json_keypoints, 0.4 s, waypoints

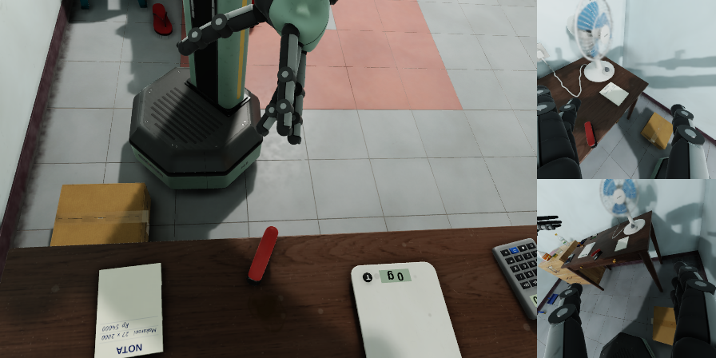R 519 -33 1025, 28 87 -40, 81 -44 -39, 126, tips 0 -75 145, 23 74 147, 0 74 147, -23 74 147. L 413 533 1113, 84 -13 -53, -15 -99 2, 126, tips 0 76 145, 23 -102 130, 0 -74 147, -23 -102 130. Camera 648 745 1449, -43 -23 -87, -64 76 11
{"right": {"points": [484.4, -137.7, 1072.9, 459.6, -0.8, 1053.9, 577.5, -65.3, 996.6], "thumb": [0.0, -75.3, 145.1], "index": [23.0, 73.6, 146.8], "middle": [0.0, 73.6, 146.8], "ring": [-23.0, 73.6, 146.8]}, "left": {"points": [312.7, 549.1, 1176.7, 402.1, 460.7, 1114.0, 423.7, 605.2, 1111.4], "thumb": [0.0, 75.7, 145.0], "index": [23.0, -101.8, 129.9], "middle": [0.0, -74.1, 146.5], "ring": [-23.0, -101.8, 129.9]}}

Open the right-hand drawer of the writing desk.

{"right": {"points": [484.3, -137.7, 1072.8, 459.6, -0.7, 1053.8, 577.5, -65.2, 996.6]}, "left": {"points": [304.1, 537.0, 1164.9, 396.1, 456.1, 1107.1, 410.6, 580.1, 1093.0], "thumb": [0.0, 61.0, 145.4], "index": [23.0, -102.7, 129.4], "middle": [0.0, -59.6, 146.9], "ring": [-23.0, -102.7, 129.4]}}
